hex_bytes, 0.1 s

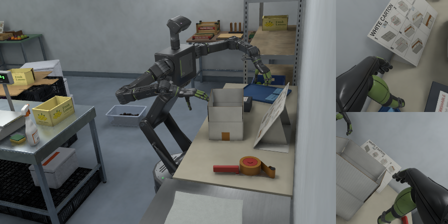R 108 780 1743, 50 87 -4, 86 -50 -8, 96, tips 15 -12 123, 21 106 124, 4 106 125, -12 107 121, -28 104 102. L 569 836 2136, -1 100 0, -50 0 86, 84, tips 15 3 124, 20 -96 125, 4 -96 125, -12 -96 122, -28 -96 106. Base. Camera 1845, -4 42 90, 100 9 0

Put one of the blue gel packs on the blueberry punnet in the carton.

80080080080080080000880080080080080080080080080080080080080080080068D8668DB7F880175420D800800800800800800800800800800800800800800800800800800
